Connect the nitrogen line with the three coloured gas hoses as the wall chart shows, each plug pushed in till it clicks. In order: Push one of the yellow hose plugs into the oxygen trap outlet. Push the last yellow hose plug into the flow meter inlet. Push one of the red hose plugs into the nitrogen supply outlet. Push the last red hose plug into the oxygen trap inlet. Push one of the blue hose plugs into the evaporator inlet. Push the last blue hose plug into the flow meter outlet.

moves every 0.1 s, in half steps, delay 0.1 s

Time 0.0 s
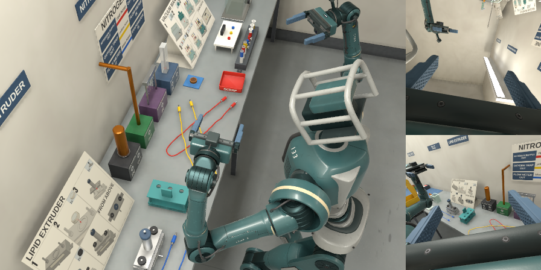C550 R578747571409507459459498591110e650815595 L513744465527506596404494527110e497816403

hold
R500496500 L500496500
R500486500e500486500 L500486500e500486500
R500472500e500474500 L500474500e500472500
R500462500e500462500 L500462500e500462500
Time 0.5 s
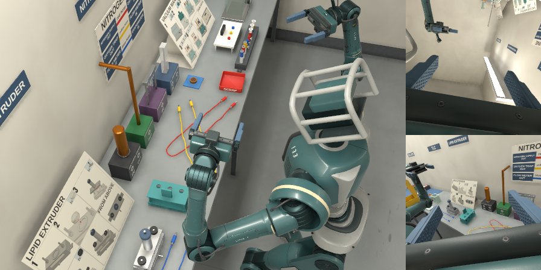C550 R578744571409507459459498591110e650811595 L513741465527506596404494527110e497812403

R500452500e499452502 L500452500e497452501
R500452500e499452502 L500452500e497452501
R500458500e500458500 L500458500e500458500
R500458500e501460498 L500458500e500458500
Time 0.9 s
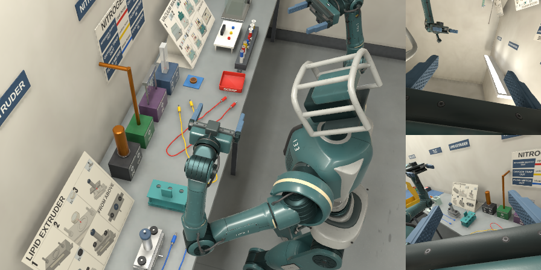C550 R578734571409508459459498591110e650801595 L513731465527506596404494527110e497802403

R500460500e501460498 L500458500e501460498
R500458500e500458500 L500458500e500458500
R500458500e500460500 L500460500e500460500
R500460500e500460500 L500460500e500460500
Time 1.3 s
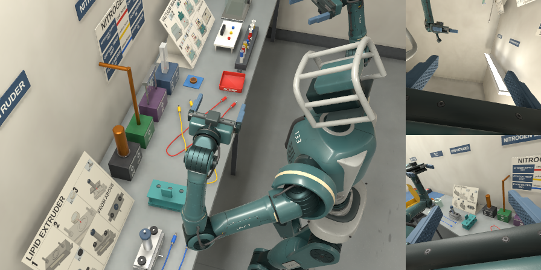C550 R578724571409507459459498591110e650791595 L513721465527506596404494527110e497793403

R500462500e500462500 L500460500e500460500
R500460500e500460500 L500460500e500460500
R500460500e500460500 L500460500e500460500
R500466500e501466498 L500466500e503466499
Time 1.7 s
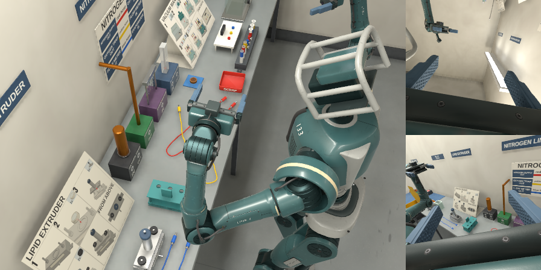C550 R578715571409507459459498591110e650782595 L513712465527506596404494527110e497784403

R500478500e499478497 L500478500e504478498
hold
hold
hold
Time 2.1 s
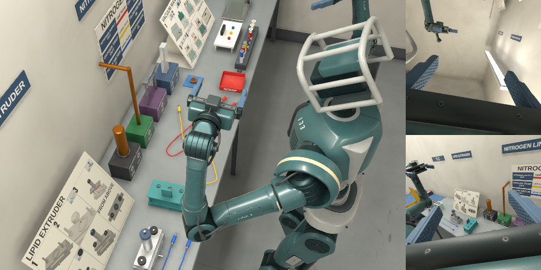C550 R578713571409507459459498591110e650780595 L513710465527506596404495527110e497781402

hold
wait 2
L503498499
L507496500502504497500
L512492500506508494500e503504495
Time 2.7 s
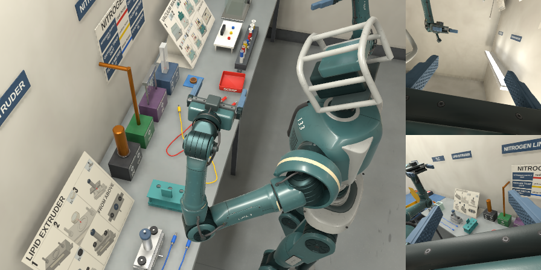C550 R578712571409507459459498591110e650780595 L513709465527506596404495527110e497781403

L515488502508512491500e504506493
L522486501508514486500e504508493
L526482499511518481500e505510491
L527476497514522476500e507512488
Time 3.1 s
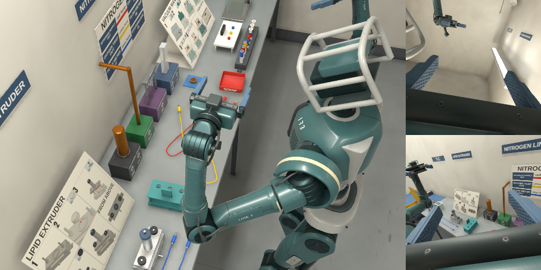C550 R578712571409507459459498591110e650780595 L518706465538495592408503538110e498783401

L526470495514524471500e507514488
L525464489516524465500e509514489
L520460486517526459500e511516485
L509456484518528453500e512518484
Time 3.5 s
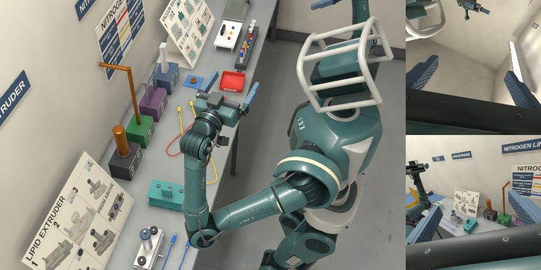C550 R578712571409507459459498591110e650780595 L523699464549476584417517554110e500786398

L494454483518528446500e513518482
R500498500 L476452481516528440500e514518480
L456454484514528432500e515520483
L434464489511524425500e517518480
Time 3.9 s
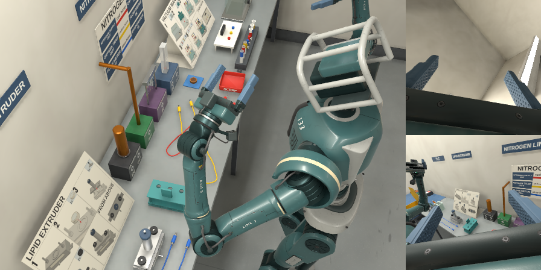C550 R578712571409507459459498591110e650780595 L520689460549444567444540573110e503789394

L413476498508522419500e519518476
L394494507505520412500e519516476
L376518518501516408500e520516477
L367548529494514404500e521516475
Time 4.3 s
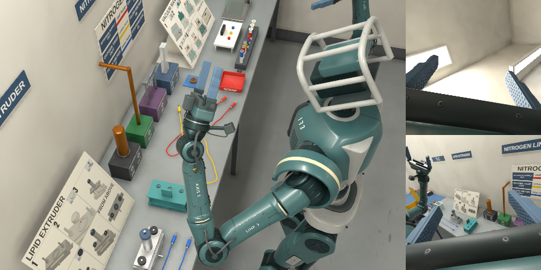C550 R578712571409507459459498591110e650780595 L499686460514420558490557581110e507793388

L364580539488512402500e521512475
L369612549483510402500e521510473
R500500500 L385644553477508401500e520508477
L407674552473506400500e520510477
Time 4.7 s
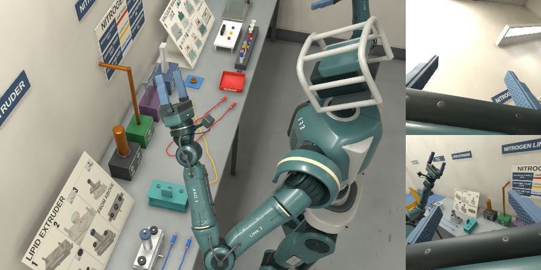C550 R578712571409507459459498591110e650780595 L470707469463436567540553574110e512796383

L435696548464506403500e521506475
L466708538460506407500e519504479
L498716527458506410500e519502476
L527714513456508416500e519498476
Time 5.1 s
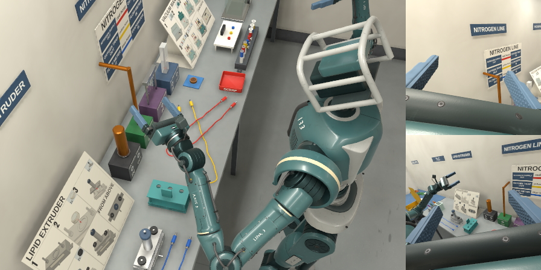C550 R578712571409507459459498591110e650780595 L459751479439494579575528560110e517798378

L549698496455508423500e518496478
L560680477453506431500e515498483
L558658457451504441500e515498483
L549636440451502453500e515498483
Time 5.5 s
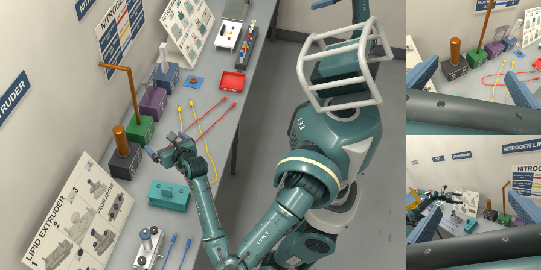C550 R578712571409507459459498591110e650780595 L471798475459558571586498551110e521797373

L534614427454498464500e515498486
L519594421456498472500e514498485
L508576419459498478500e511494485
L503560423465496484500e512496488
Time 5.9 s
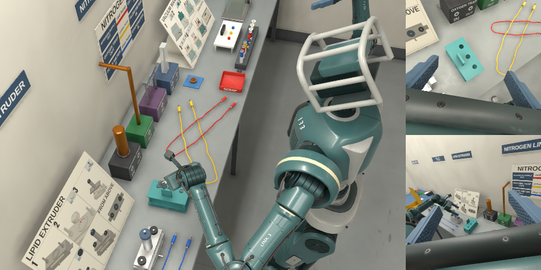C550 R578712571409507459459498591110e650780595 L476818460474583549584495553110e524796370

L502546429470496487500e511498490
L500534440476498490500e507498492
L500524456481498493500e503496495
L500514472489498496500e502496497
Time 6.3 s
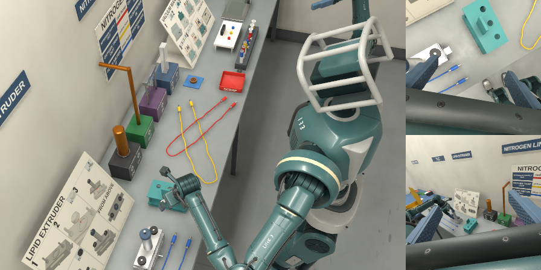C550 R578712571409507459459498591110e650780595 L477827445481594529583500556110e526796368

L501506487495500497500e503502499
L500502496498500499500
hold
hold
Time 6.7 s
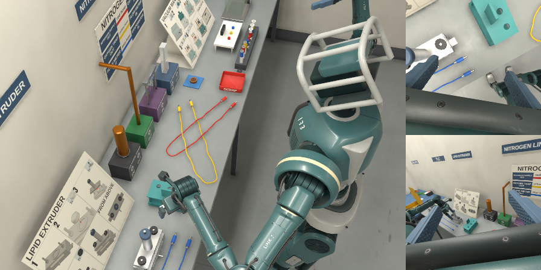C550 R578712571409507459459498591110e650780595 L477828443482595527583500556110e527796367

hold
B502498498
B505494493
B509489488
B514483483
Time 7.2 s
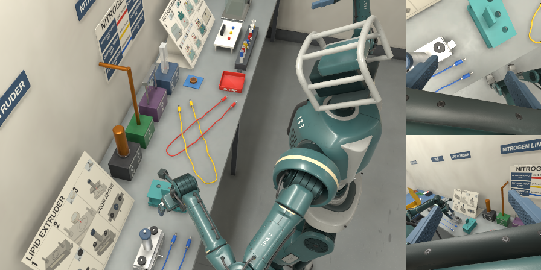C550 R579712575408507461460498592110e652780597 L476828448483595527584500554110e524796372

B517479478
B520475473
B523472470
B525469467
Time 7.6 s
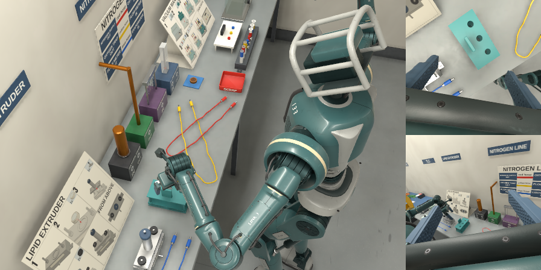C550 R585712590406507468468498595110e659780607 L471828472485595528588500548110e513796393

B527466464
B528464462
B529463461
B530463461
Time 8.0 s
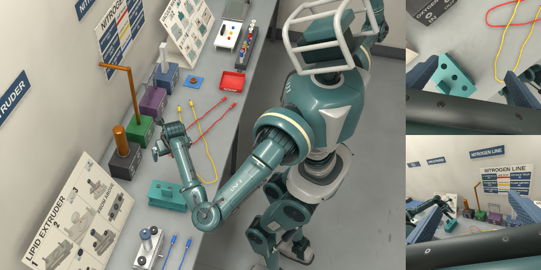C550 R595712612402507479479498598110e670780619 L468828508488595530593500537110e501796423

B530463461
B529464462
B527465463
B526467465
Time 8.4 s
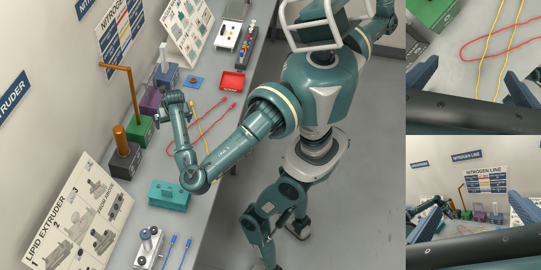C550 R607712632401507491491498600110e683780631 L470828544492595531597500526110e492796457

B524470468
B522473471
B519477475
B515481480
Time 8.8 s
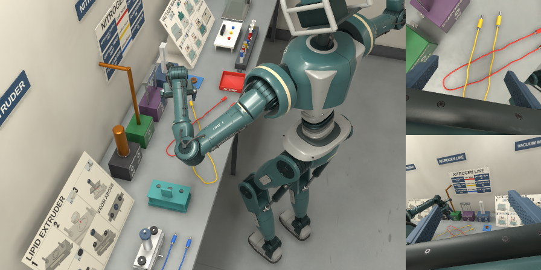C550 R619712647400507500500498600110e694780638 L473828572495595531599500517110e488796482

B511486485
B508491490
B504496495
hold
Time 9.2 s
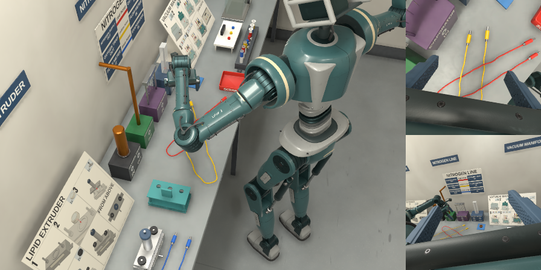C550 R623712652400507503503498600110e698780641 L476828582496595532599500514110e487796492

hold
hold
hold
L499502502500500500460
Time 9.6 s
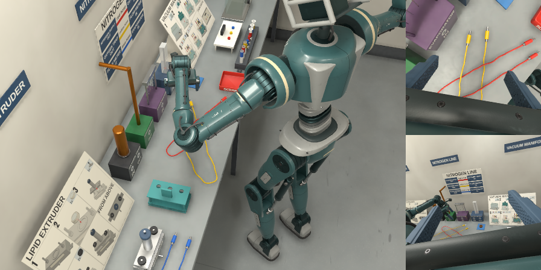C550 R623712652400507503503498600110e698780641 L475828581496595532599500514110e487796492

L498516503500500500460
L495534509500500500460
L491554516500500500460
L489570523500500500461
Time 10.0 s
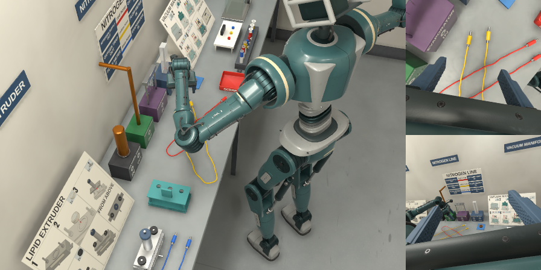C550 R623712652400507503503498600110e698780641 L474836583496595532599500514078e488799493

L488580525
L485584526
L486580524
L488570521
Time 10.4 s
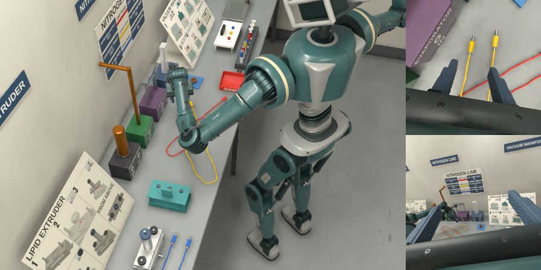C550 R623712652400507503503498600110e698780641 L471854589496595531599499513048e491807499

L491552516
L495534509
L497516505
hold
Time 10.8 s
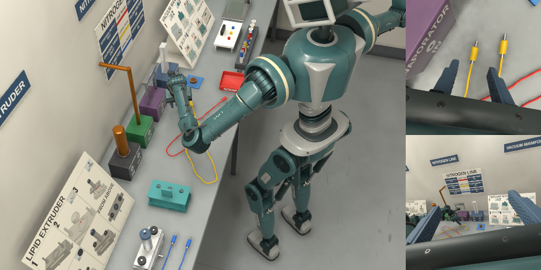C550 R623712652400507503503498600110e698780641 L470862591496595531599500514048e493811502

hold
hold
hold
L500520507500500500476
L501540514
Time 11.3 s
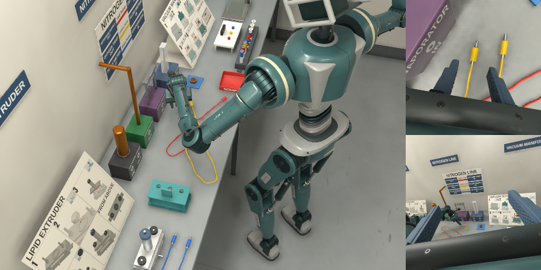C550 R623712652400507503503498600110e698780641 L470864592496595531599500514044e493811502

L500546516
L498542515
L497536512
L499528509
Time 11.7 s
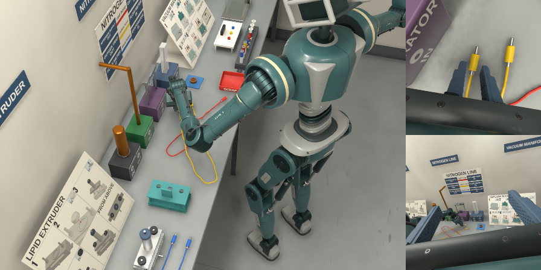C550 R623712652400507503503498600110e698780641 L469873595496595532599500514024e495815507

L500516504
hold
hold
L500502500500500500496
hold
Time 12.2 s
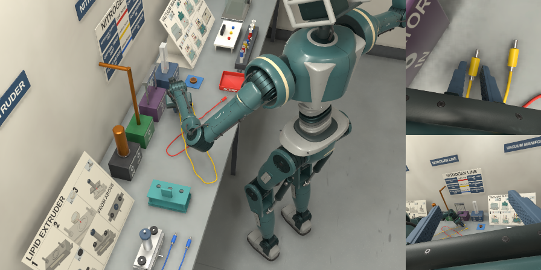C550 R623712652400507503503498600110e698780641 L469875596496595531599500514024e496816508

L500502500500500500479
hold
hold
hold
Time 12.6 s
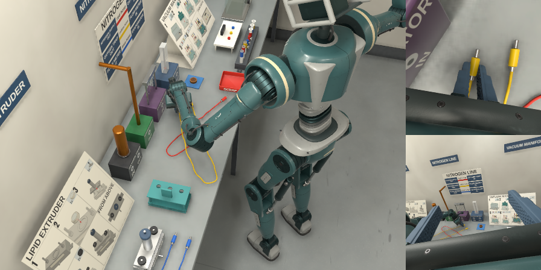C550 R623712652400507503503498600110e698780641 L469875596496595531599500514012e496816508

hold
hold
L502482501500498500500
L500458500500494500500
L497430498500488500500
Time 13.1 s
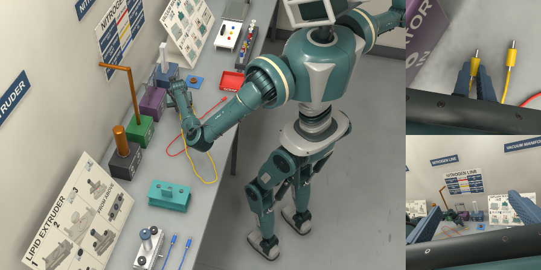C550 R623712652400507503503498600110e698780641 L469869596495595531599500517012e495815507

L497412494500482500500
L495406476500476500500
L491414456500472500500
L489438431500468500500
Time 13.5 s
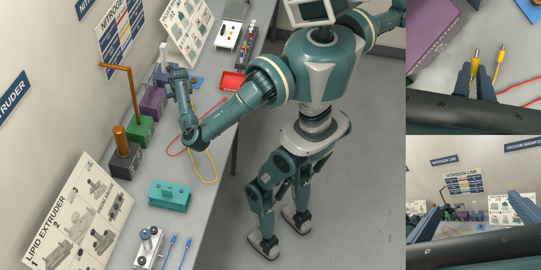C550 R623712652400507503503498600110e698780641 L468851590489595530594500533012e491809501

L487464411499466497500
L485486399499466497500
L484498396500466500500e519440404
L484504400500468500500e525444417
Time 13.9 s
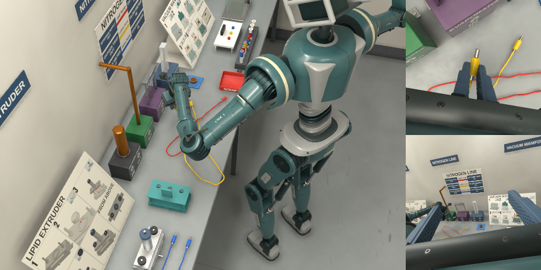C550 R623712652400507503503498600110e698780641 L465846569482595527583500556012e494797481

L486504409498472499500e541478434
L486504406498470499500e562510441
L484506396498468499500e576520442
L483508390497466501500
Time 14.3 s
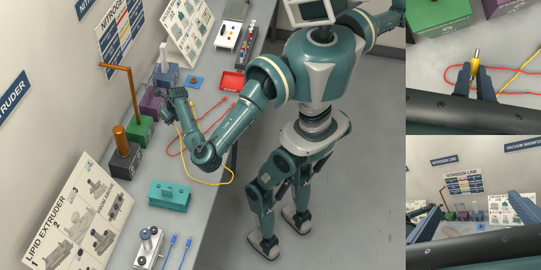C550 R623712652400507503503498600110e698780641 L462847548477595522568499574012e506796467

L482508392497464501500
L476518403499464502500
L469530415500464500500
L459546439498466499500
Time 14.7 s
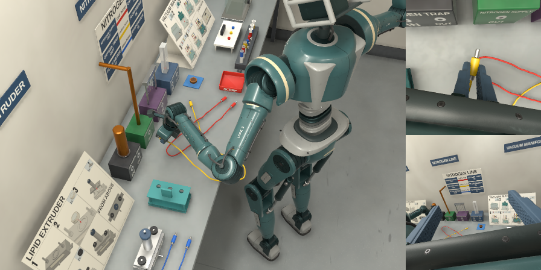C550 R623712652400507503503498600110e698780641 L457850527472595515545499589012e521801461

L453558470498468499500
L457554491500476500500
L469538501499484502500
L485520503
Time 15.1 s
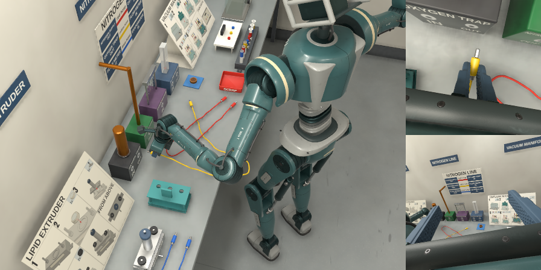C550 R623712652400507503503498600110e698780641 L448861523469595509528500596012e518805465

L495508501500498500500
hold
hold
L489500496
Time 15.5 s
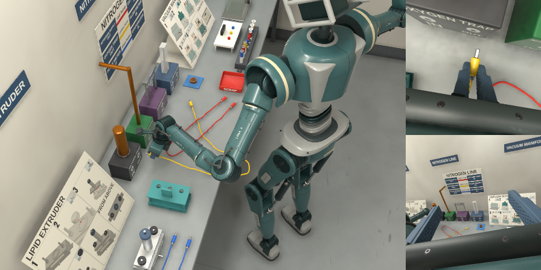C550 R623712652400507503503498600110e698780641 L447862523469595508527500596012e518805466

L479500492
L476500493
L479502492
L486504496
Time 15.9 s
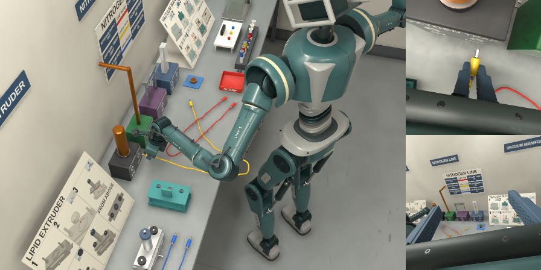C550 R623712652400507503503498600110e698780641 L443863521469595509527500596012e515805467

L490506501
L491506504
L491506504
L489502503
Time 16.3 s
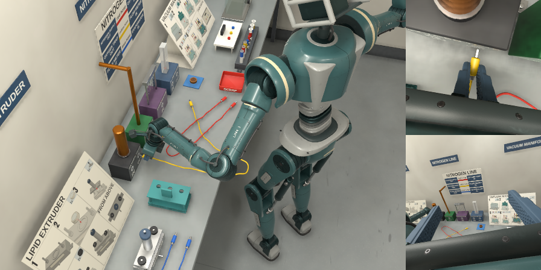C550 R623712652400507503503498600110e698780641 L440864522469595508527500596012e514805468

L489500503e489492503
hold
L496500502
hold
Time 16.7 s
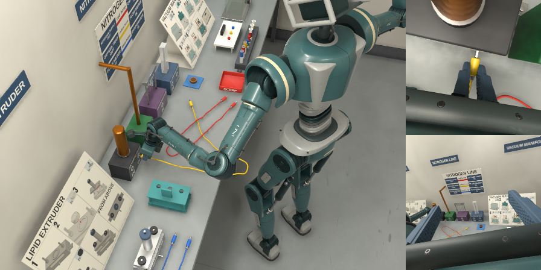C550 R623712652400507503503498600110e698780641 L439864522470595508526500596012e512804468

hold
L488500505
L478500506501500503500
L469498510501500505500
L463498511502500508500
